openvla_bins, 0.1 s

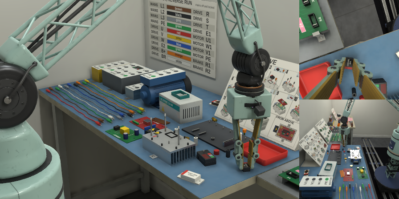R 312 199 1484, 2 94 34, -99 6 -10, 23. Base. Camera 734, -3 -94 -34

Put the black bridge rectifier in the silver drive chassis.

122 111 126 128 126 127 22 128 128 128
